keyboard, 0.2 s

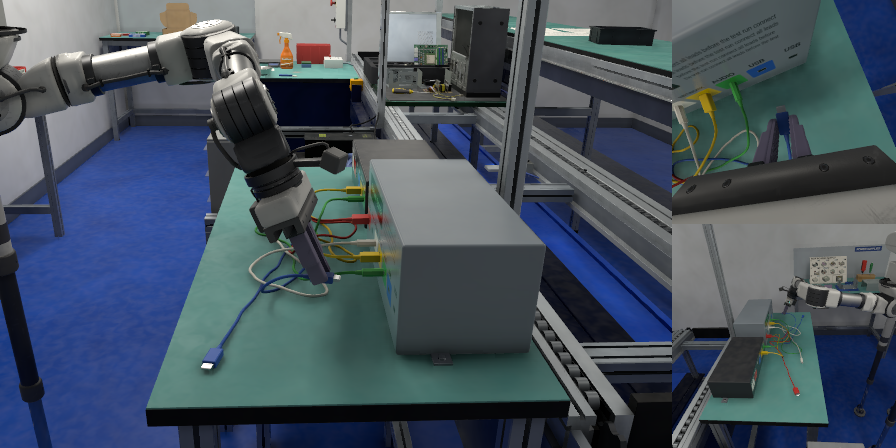R -17 346 705, 40 91 -5, -12 0 -99, 16. Base. Camera 428, 1 37 93, 100 -2 0

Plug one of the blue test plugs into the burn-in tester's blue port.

> d17 f12 w4 q6 x16
